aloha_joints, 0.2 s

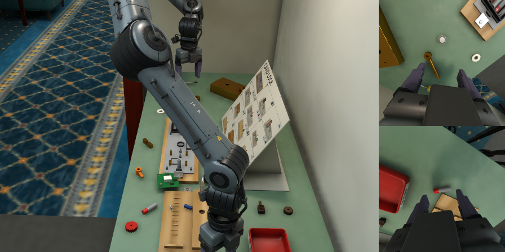R joints 19 55 -55 45 -46 -3 118, 305 -603 61, 0 1 -100, -79 -61 0, 65. L joints -10 46 -38 110 -56 -57 43, 210 246 132, 0 0 -100, -87 -50 0, 77. Torso joints 743. Base. Camera 230 -1237 849, -1 84 -54, 100 2 2
[-0.170, 0.801, -0.661, 1.916, -0.982, -0.991, 0.755, 0.82, 0.334, 0.961, -0.966, 0.781, -0.795, -0.055, 2.062, 0.69, 0.743, 0.000, 0.000, 0.000]

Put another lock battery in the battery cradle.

[-0.170, 0.802, -0.660, 1.916, -0.982, -0.990, 0.756, 0.82, 0.333, 0.933, -0.974, 0.747, -0.773, -0.054, 2.046, 0.69, 0.743, 0.000, 0.000, 0.000]
